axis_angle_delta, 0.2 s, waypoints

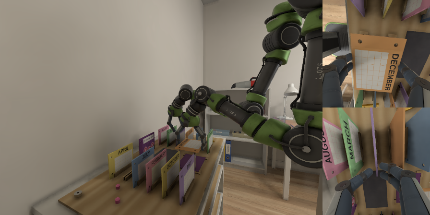R 579 -66 122, 0 -14 -99, -100 0 0, 14, tips 0 -16 145, 12 15 147, -12 15 147. L 447 90 106, -1 -1 -100, 100 0 -1, 99, tips 0 58 146, 12 -59 147, -12 -59 147. Base. Camera 242 731 357, 48 -87 -11, -88 -48 -3

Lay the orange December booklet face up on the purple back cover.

right position: 0.0 0.0 -2.7; rotation: 0.68 -0.70 -0.22 0.1; gripper: 0.5; thumb: 0.0 0.4 0.0; index: 0.0 -0.4 0.0; middle: 0.0 -0.4 0.0
left position: 0.0 0.0 -2.5; gripper: 8.4; thumb: 0.0 -1.8 0.1; index: 0.0 1.5 0.1; middle: 0.0 1.5 0.1
base: 0.0 0.0 0.0
